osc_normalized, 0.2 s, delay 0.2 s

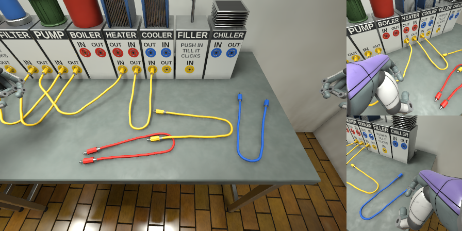R 423 -400 191, -26 42 -87, 96 17 -21, 16, tips 17 25 106, 17 69 108, 6 43 75, -10 40 66. L 425 402 191, -26 -41 -87, -96 18 21, 16, tips 17 -25 106, 17 -69 108, 6 -43 74, -10 -40 66. Base. Head 0 52. Camera 144 0 500, 62 0 -79, 0 -100 0

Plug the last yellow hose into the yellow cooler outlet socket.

[0.000, 0.000, 0.000, 0.000, 0.000, 0.000, 0.66, 0.000, 0.000, 0.000, 0.000, 0.000, 0.000, 0.000, 0.000, 0.000, 0.000, 0.000, 0.000, 0.000, 0.000, 0.000, 0.000, 0.000, 0.000, 0.67, 0.000, 0.000, 0.000, 0.000, 0.000, 0.000, 0.000, 0.000, 0.000, 0.000, 0.000, 0.000, -0.113, 0.204, -0.001, 0.000, 0.000]
